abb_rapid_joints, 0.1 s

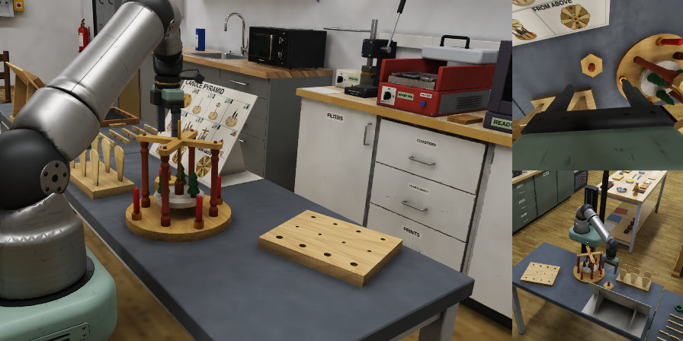R joints -30 53 32 62 -26 72 65, 497 477 175, 0 0 -100, -9 -100 0, 92. Torso joints 501. Base. Camera -87 -685 494, 58 75 -31, 80 -60 5
MoveAbsJ [-30.4,52.5,32.0,62.1,-25.9,72.0,64.8], vmax, fine, tool0;
g_MoveTo 92.4;
Set_torso [501.1];
Set_base [0.0,0.0,0.0];

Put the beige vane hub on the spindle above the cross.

MoveAbsJ [-31.6,57.5,31.3,60.6,-28.0,68.2,66.2], vmax, fine, tool0;
